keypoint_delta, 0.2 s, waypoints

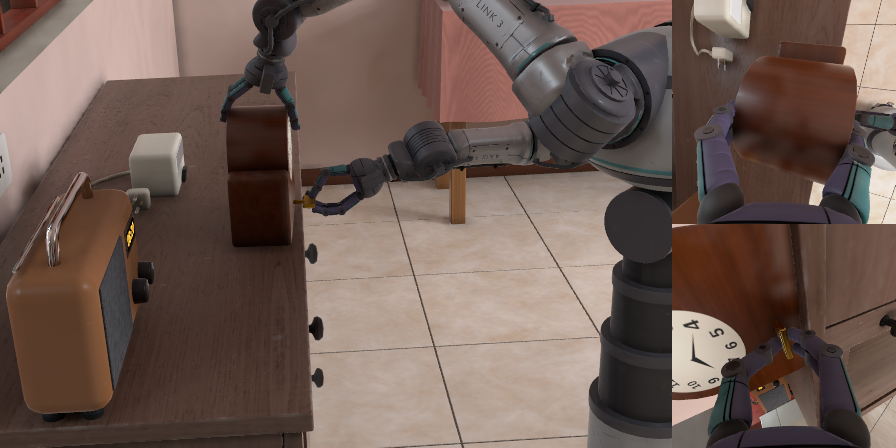R -47 505 1339, -93 35 -10, 36 93 -9, 6, tips 0 -7 95, 8 8 98, -8 12 99. L -124 385 1338, -28 90 33, 96 26 10, 83, tips 0 55 93, 8 -40 98, -8 -41 97. Camera 539, -1 38 93, 100 4 0

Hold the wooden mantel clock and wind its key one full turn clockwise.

R521496499494485503505513498t500490501i500510499m500507499 L517510511463508481473480479t500503498i500488497m500489498
